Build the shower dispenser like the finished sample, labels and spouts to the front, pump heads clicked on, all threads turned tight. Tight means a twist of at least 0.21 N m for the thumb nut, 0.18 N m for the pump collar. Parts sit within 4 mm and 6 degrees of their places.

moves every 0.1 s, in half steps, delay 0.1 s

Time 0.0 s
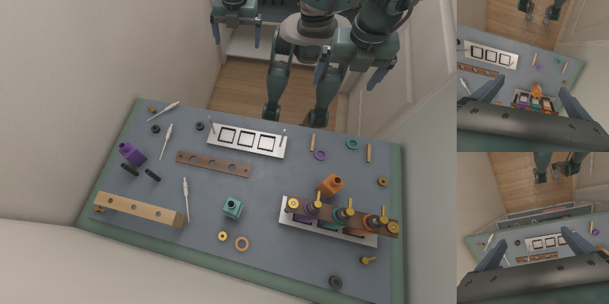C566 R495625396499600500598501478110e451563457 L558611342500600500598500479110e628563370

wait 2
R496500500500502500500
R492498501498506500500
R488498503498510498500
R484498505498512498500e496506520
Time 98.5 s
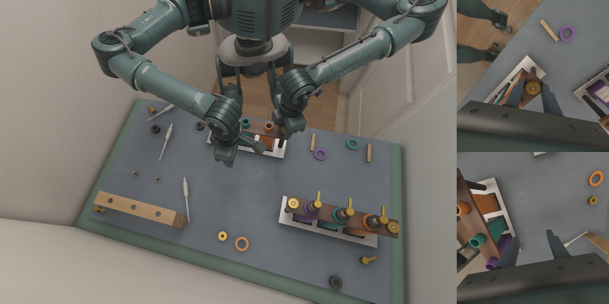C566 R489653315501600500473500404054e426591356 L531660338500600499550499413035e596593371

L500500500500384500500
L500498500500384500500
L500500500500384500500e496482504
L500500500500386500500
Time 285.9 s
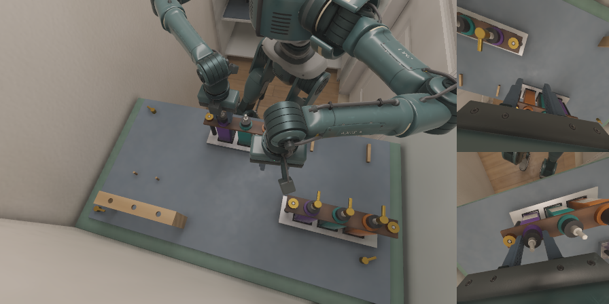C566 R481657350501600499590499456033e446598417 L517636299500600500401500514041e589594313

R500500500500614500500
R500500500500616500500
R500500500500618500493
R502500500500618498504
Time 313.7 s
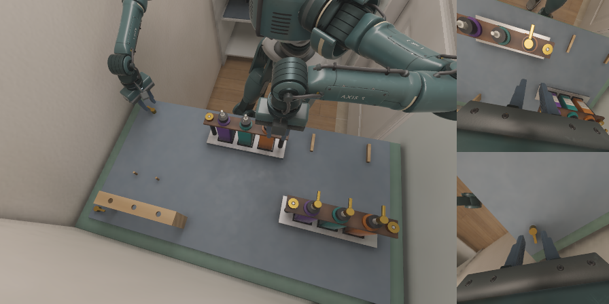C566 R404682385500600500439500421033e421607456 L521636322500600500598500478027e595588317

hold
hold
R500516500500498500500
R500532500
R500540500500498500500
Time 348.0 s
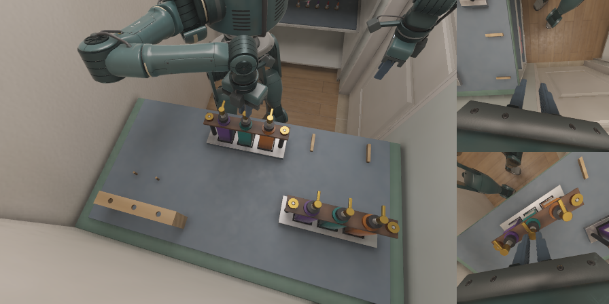C566 R500643346501600500582499443023e425586348 L599636371500600500551500586027e628580440

hold
hold
R500502500500498500500
R500506500500488500500
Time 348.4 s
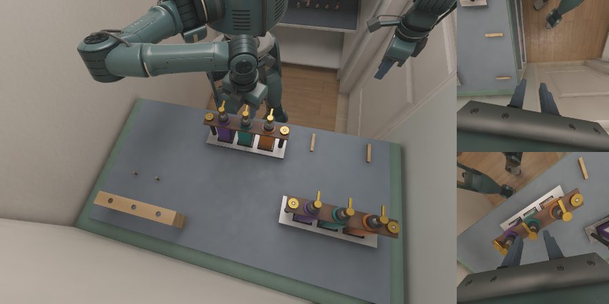C566 R500643346501600500583499444041e425586348 L599636371500600500551500586027e628579440

R500510500500476500500e500500500
R500514500500460500500e500504498
R500520500500448500500e500512496
R500524500500442500500e496514496
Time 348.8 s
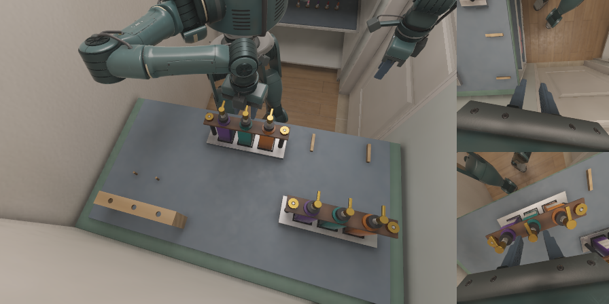C566 R500646346501600500595499469041e425587348 L599636371500600500551500586027e628579440

R500524500500438500500
R500524500500438500500
R500524500500440500500
R500522500500450500500
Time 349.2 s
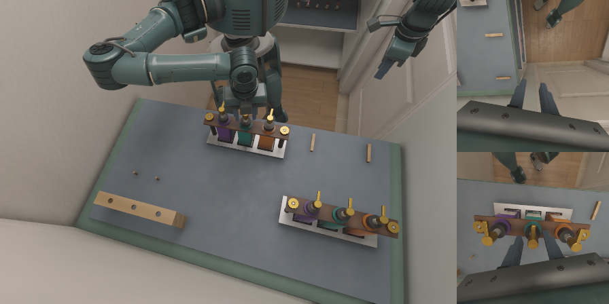C566 R500652346500600500599500515041e425591346 L599636371500600500551500586027e628579440

R500520500500462500500
R500522500500478500500
R500524500500492500483
R500514500
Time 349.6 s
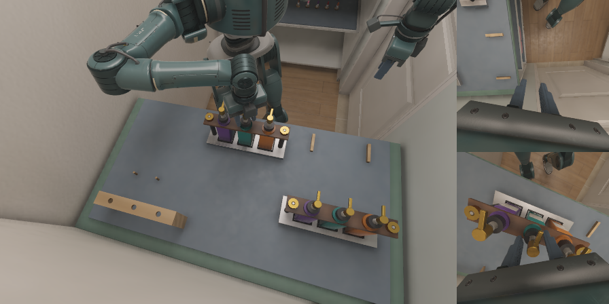C566 R500657346500600500594500534036e425594346 L599636371500600500551500586027e628579440

R500504500
R500502500
hold
R500502500500504500500
R500502500500514500490
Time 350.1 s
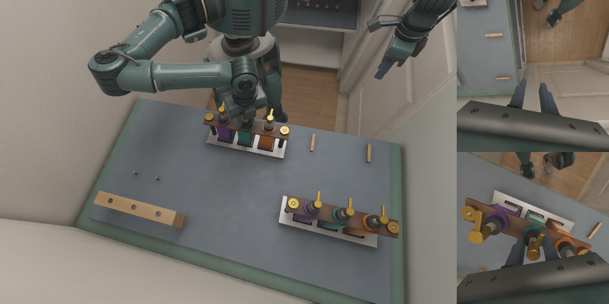C566 R500657346500600500594500533032e425594346 L599636371500600500551500586027e628579440

R500502500500554500500e500490502
R500502500500594500500
R500502500500596500500
R500502498500578500490
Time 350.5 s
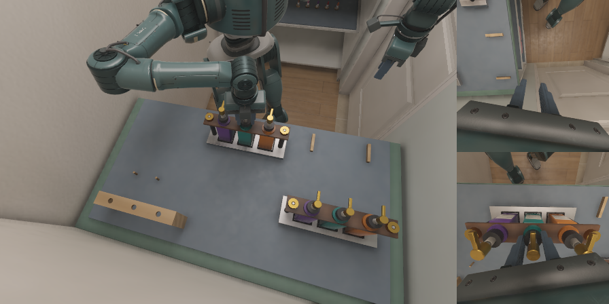C566 R500657346501600500598499482033e425593346 L599636371500600500551500586027e628579440

R500502498500546500500
hold
hold
hold
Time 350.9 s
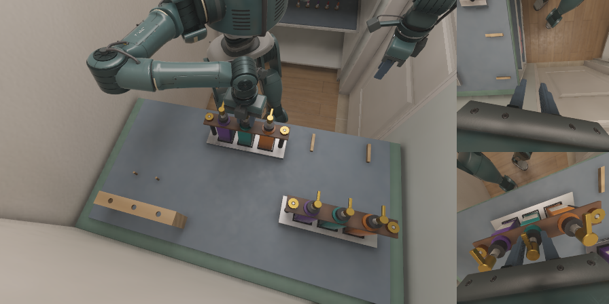C566 R500657346500600500593500463032e425593346 L599636371500600500551500586027e628579440

hold
R500500500500502500510
R500500500500502500509
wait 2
R500490500500496500500
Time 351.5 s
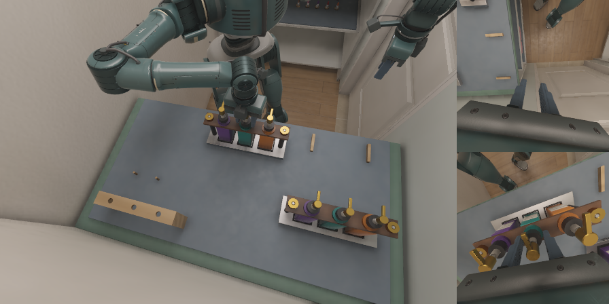C566 R500657346500600500593500463041e425593346 L599636371500600500551500586027e628579440

R500472500500486500500
R500462500500482500500e498480506
R500460500500480500500e498480506
R500470500500484500500e498488504
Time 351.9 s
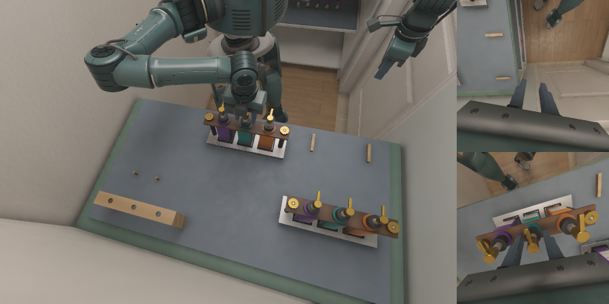C566 R500651346501600500596499472041e425589347 L599636371500600500551500586027e628579440

R500486500e498494502
hold
hold
R500502500500500500469
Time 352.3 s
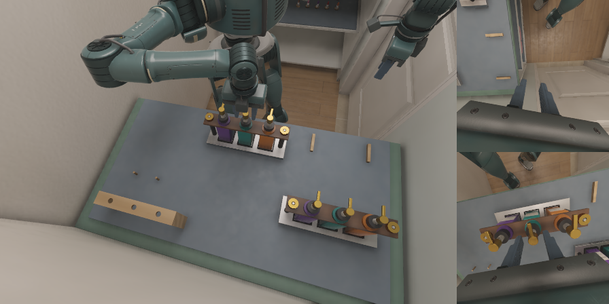C566 R500648346501600500597499477041e425588347 L599636371500600500551500586027e628579440

hold
R500500500
hold
hold
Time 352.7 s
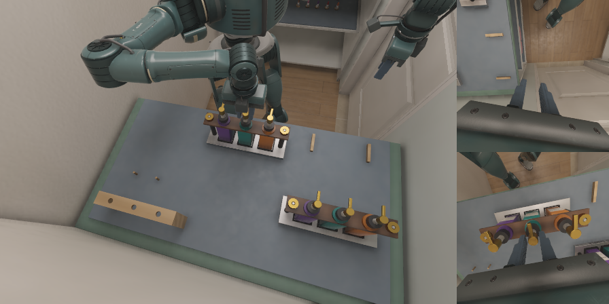C566 R500648346501600500597499477019e425589347 L599636371500600500551500586027e628579440

hold
R500498500
R500496500
R500494500
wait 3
R500498500500500500510
R500500500500500500509
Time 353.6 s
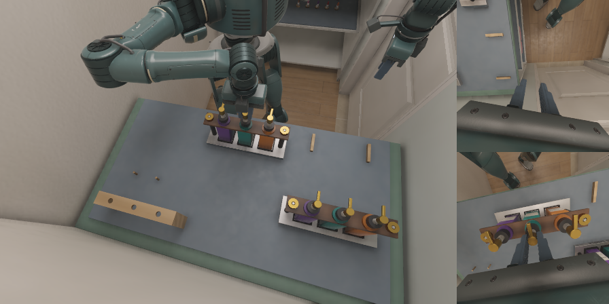C566 R500648346501600500597499477018e425589347 L599636371500600500551500586027e628579440

hold
hold
hold
R500482500
R504462504
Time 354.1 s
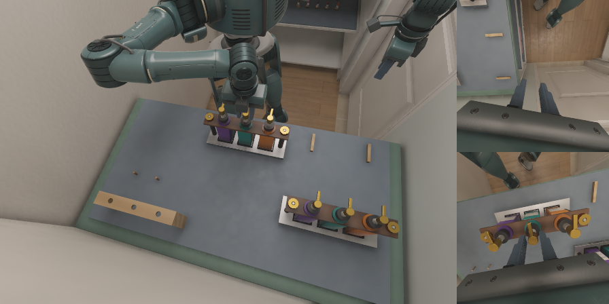C566 R500648346501600500597499477027e425588347 L599636371500600500551500586027e628579440

R517450519
R533450537500500500540
R552468558500500500540
R564488575500500500540e573466492
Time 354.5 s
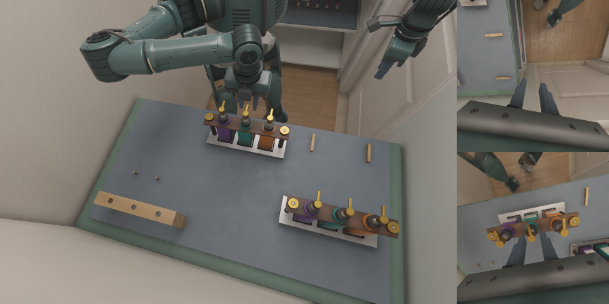C566 R505637351501600500597499477038e432582347 L599636371500600500551500586027e628579440

R570500582500500500538e585466494
R570500582e590470499
R566500577e588476503
R563500571e584480508
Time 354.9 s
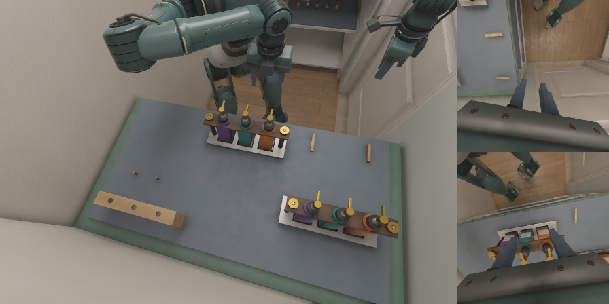C566 R521637369501600500597499477074e452575346 L599636371500600500551500586027e628579440

R548500554e565486509
R531500537e544492507
R515500517
hold
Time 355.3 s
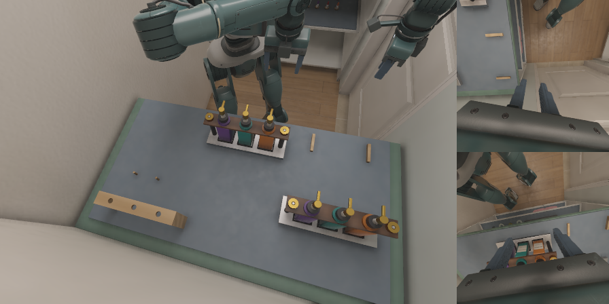C566 R530637380501600500597499477080e462573348 L599636371500600500551500586027e628579440

hold
hold
hold
hold
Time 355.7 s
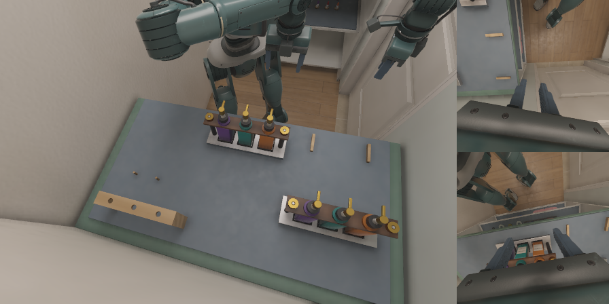C566 R530636380501600500597499477080e462573348 L599636371500600500551500586027e628579440

hold
hold
hold
hold
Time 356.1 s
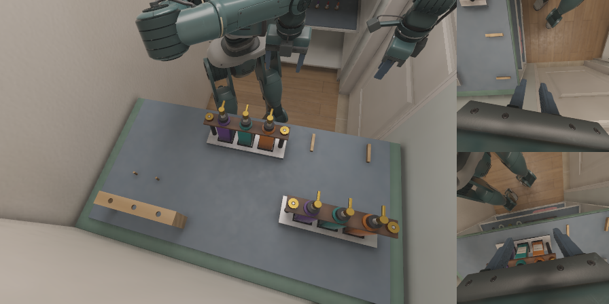C566 R530636380501600500597499477080e462573348 L599636371500600500551500586027e628579440

hold
hold
hold
hold
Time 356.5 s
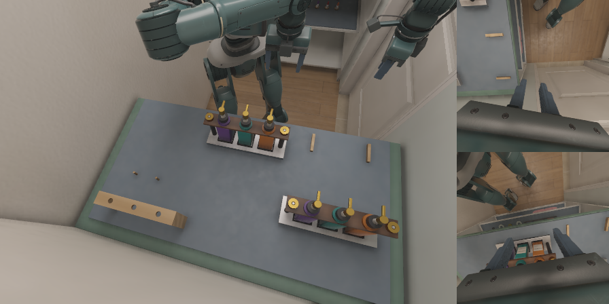C566 R530636380501600500597499477080e462573348 L599636371500600500551500586027e628579440

done
